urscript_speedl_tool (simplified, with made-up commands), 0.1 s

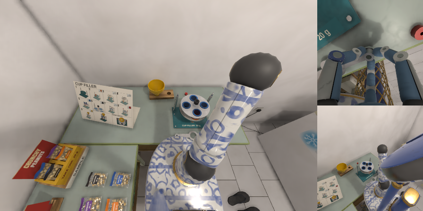R 368 722 251, 0 100 1, 50 1 -87, 18, tips 0 -18 146, 13 7 145, -15 11 146. Base. Camera 757, 0 82 57, 100 0 0

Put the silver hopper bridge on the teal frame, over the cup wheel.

speedl(in_tool([0.067, 0.044, -0.029, 0.00, 0.00, 0.00]), a=5)
rq_move(250)
set_thumb([0.000, 0.000, 0.000])
set_index([0.000, 0.000, 0.000])
set_middle([0.000, 0.000, 0.000])
set_base([0.000, 0.000, 0.00])
